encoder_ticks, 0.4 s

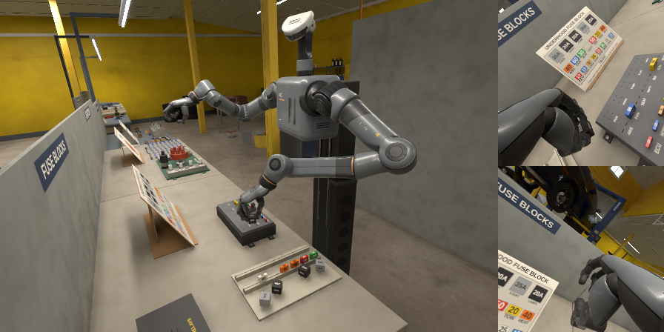R joints 24 61 -16 129 28 -72 51, 602 -246 434, 40 1 -92, 92 0 40, 13, tips 17 26 108, 26 67 109, 6 44 75, -13 41 67. L joints -24 60 -29 139 6 -53 45, 374 222 135, 0 1 -100, -97 23 0, 21, tips 16 -29 123, 25 -66 125, 6 -67 124, -14 -43 56. Torso joints 803. Base. Camera 586 1027 626, -24 -91 -33, -96 28 -6
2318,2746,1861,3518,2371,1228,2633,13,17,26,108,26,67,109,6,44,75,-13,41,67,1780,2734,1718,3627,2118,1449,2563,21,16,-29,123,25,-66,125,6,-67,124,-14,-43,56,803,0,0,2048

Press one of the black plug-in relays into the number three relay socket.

2317,2746,1862,3518,2372,1229,2633,13,17,26,108,26,67,109,6,44,75,-13,41,67,1987,2791,1580,3605,2313,1520,2345,6,25,-76,97,23,-38,113,6,-43,112,-13,-43,56,803,0,0,2048
